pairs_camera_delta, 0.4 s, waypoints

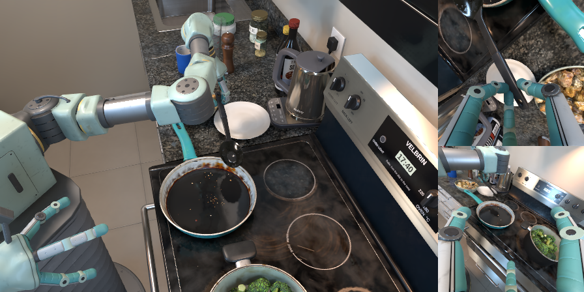R -244 162 654, 70 -24 67, 63 65 -42, 142, tips 0 -82 147, 71 41 147, -71 41 147. L 7 -145 1161, 29 76 58, -95 29 9, 11, tips 0 19 147, 8 -8 143, -6 -8 143. Camera 870, -1 -70 -72

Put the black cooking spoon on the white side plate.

R: position x=+0 y=+0 z=+0 rotation rx=+0.0 ry=+0.1 rz=+0.0 | L: position x=+21 y=-90 z=+140 rotation rx=-6.0 ry=-1.2 rz=-7.1 grip=-11 thumb thumb_x=+0 thumb_y=-26 thumb_z=-15 index index_x=-4 index_y=+20 index_z=-9 middle middle_x=-3 middle_y=+17 middle_z=-3
